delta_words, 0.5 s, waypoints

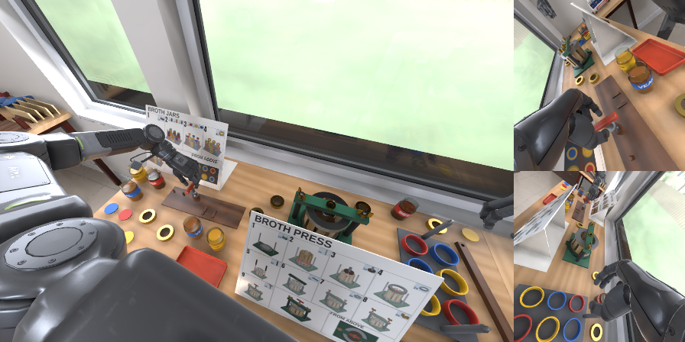R 553 393 177, 0 100 0, -77 0 64, 31, tips 15 23 124, 23 69 125, 7 70 125, -10 40 66, -21 39 59. L -259 573 439, 0 100 0, -95 0 32, 16, tips 15 -25 124, 15 -68 125, 6 -43 74, -10 -40 66, -21 -39 60. Base. Head 27 48. Camera 685, 0 75 67, 100 0 0

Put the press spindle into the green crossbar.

R right 0 tipaway 0 close 1t500500500i500500500l501500500 L down 5 tipaway 0 close 11t500493500i500509500m500500500r500500499l500500500 B500500500
